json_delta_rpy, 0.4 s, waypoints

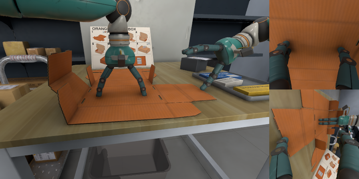R 578 -265 82, 0 84 -54, -1 54 84, 126, tips 0 -81 143, 12 74 147, -12 74 147. L 564 -6 16, 2 -1 -100, 0 100 -1, 126, tips 0 76 145, 12 -74 147, -12 -74 147. Base. Head -6 22. Camera 180 -10 177, 92 -10 -37, -10 -99 0

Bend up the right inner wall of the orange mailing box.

{"right": {"position": {"x": 1.5, "y": 4.9, "z": 12.5}, "rotation": {"roll": 1.5, "pitch": 0.2, "yaw": 0.1}, "grip": 0.97, "thumb": {"thumb_x": 0.0, "thumb_y": 13.5, "thumb_z": 6.1}, "middle": {"middle_x": 0.0, "middle_y": -0.1, "middle_z": 0.2}}, "left": {"position": {"x": 0.1, "y": 0.4, "z": -14.4}, "rotation": {"roll": -0.6, "pitch": 0.3, "yaw": -0.2}, "grip": 0.93, "thumb": {"thumb_x": 0.0, "thumb_y": -18.6, "thumb_z": 5.8}, "index": {"index_x": 0.0, "index_y": 11.1, "index_z": 3.1}, "middle": {"middle_x": 0.0, "middle_y": 4.1, "middle_z": 1.2}}, "base": {"forward": 0.0, "left": 0.1, "turn_left": 0.0}}
